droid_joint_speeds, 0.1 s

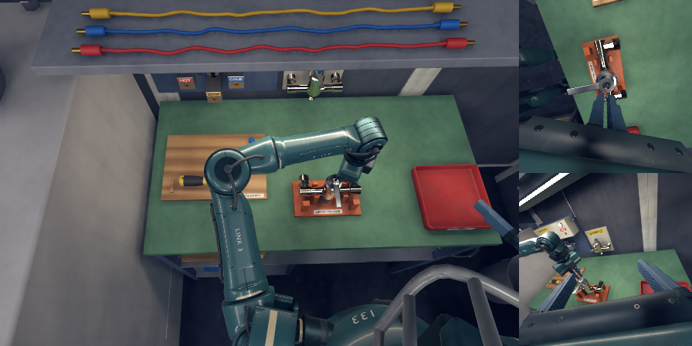R joints 36 57 9 144 -103 76 33, 393 -201 386, 79 54 -29, 53 -84 -12, 110. L joints 108 26 -100 93 -74 87 143, 468 79 205, 0 -1 -100, 97 -22 1, 8. Torso joints 421. Base. Camera 88 240 994, 40 7 -91, 19 -98 1

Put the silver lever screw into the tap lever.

[0.02, 0.00, -0.02, 0.00, -0.01, 0.00, 0.01, 0.00, -0.03, 0.10, -0.03, 0.04, -0.04, -0.02, -0.06, 0.95, 0.000, 0.000, 0.000, 0.00]
